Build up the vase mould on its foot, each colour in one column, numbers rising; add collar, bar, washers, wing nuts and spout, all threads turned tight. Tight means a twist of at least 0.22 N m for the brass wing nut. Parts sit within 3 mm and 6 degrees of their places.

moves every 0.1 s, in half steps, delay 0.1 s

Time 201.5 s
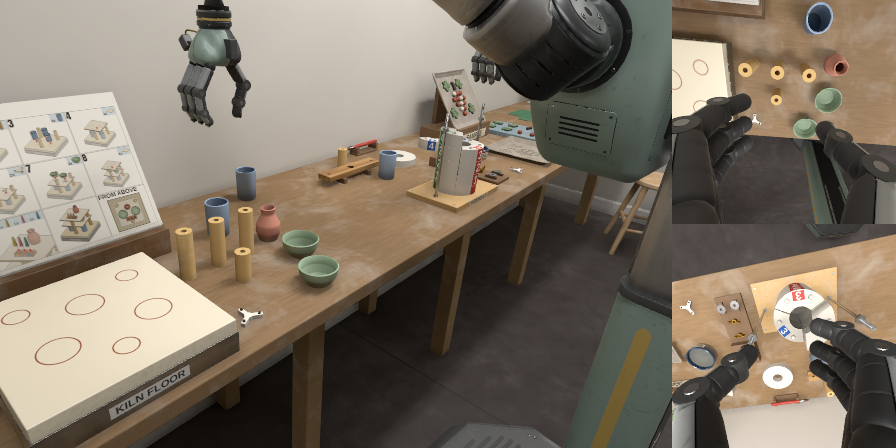C526 R609545587500600500426500433050t500465644i523533646m500533646r477533646e675454552 L447551472500600500567500575061t500540645i523461647m500461647r477461647e496465415

B502573491
B502573491
B502574491
B502576491
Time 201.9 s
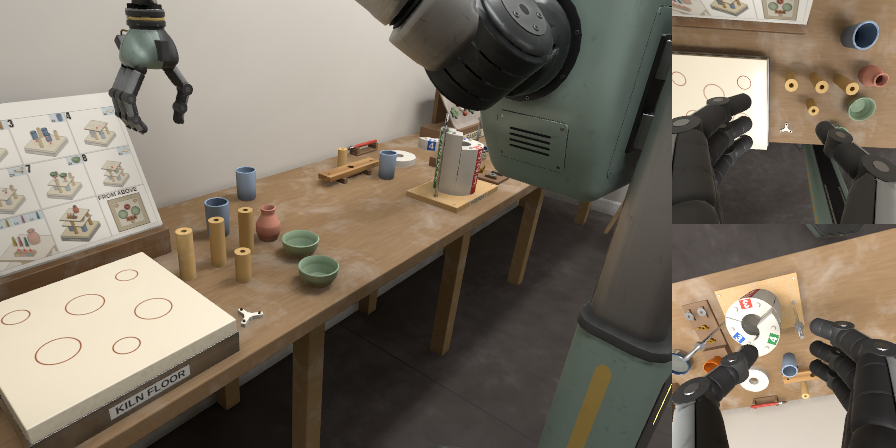C526 R588544566500600500424500435050t500465644i523533646m500533646r477533646e654454530 L424551456500600500569500573061t500540645i523461647m500461647r477461647e471465399

B502575491
B502574491
B501573491
B501573491
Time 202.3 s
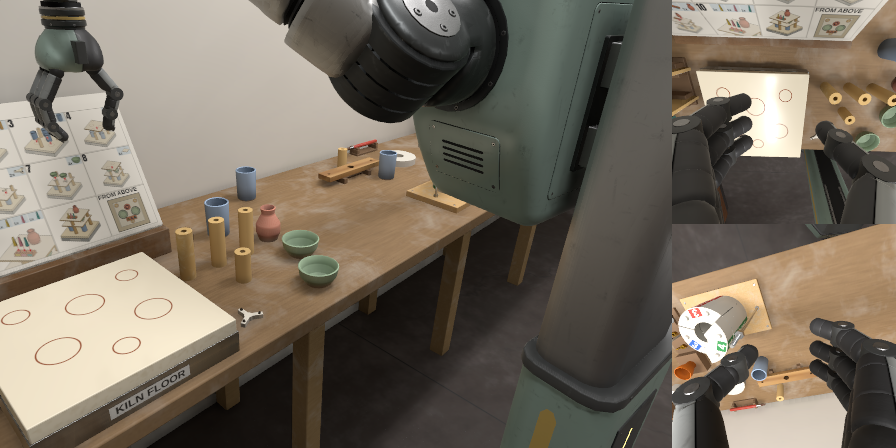C526 R566544546500600500422500437050t500465644i523533646m500533646r477533646e631454508 L399551440500600500571500571061t500540645i523461647m500461647r477461647e445465382

B502572491
B502571492
B502570492
B502566492
